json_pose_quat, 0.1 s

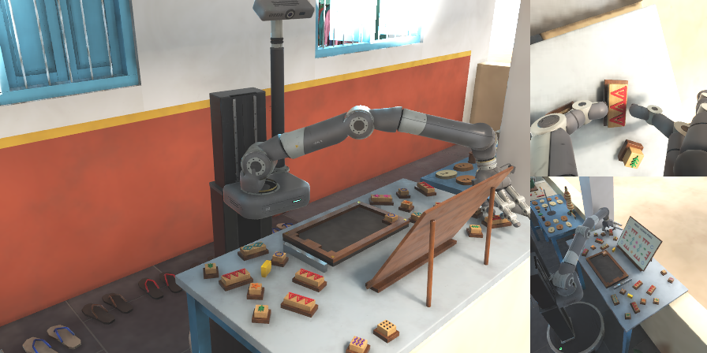R 653 583 913, 28 14 -95, 93 -28 23, 32, tips 0 -29 158, 30 125 157, 0 27 160, -30 125 157. Base. Camera 1534 -842 1652, -80 47 -36, 51 86 -2
{"arm": {"position": [0.653, 0.583, 0.913], "rotation": [0.028, 0.785, 0.599, 0.157], "gripper": 0.032, "thumb": [0.000, -0.029, 0.158], "index": [0.030, 0.125, 0.157], "middle": [0.000, 0.027, 0.160], "ring": [-0.030, 0.125, 0.157]}, "base": [0.000, 0.000, 0.000]}

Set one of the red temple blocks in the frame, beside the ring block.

{"arm": {"position": [0.653, 0.583, 0.907], "rotation": [0.028, 0.785, 0.598, 0.158], "gripper": 0.024, "thumb": [0.000, -0.022, 0.158], "index": [0.030, 0.124, 0.157], "middle": [0.000, 0.022, 0.160]}}
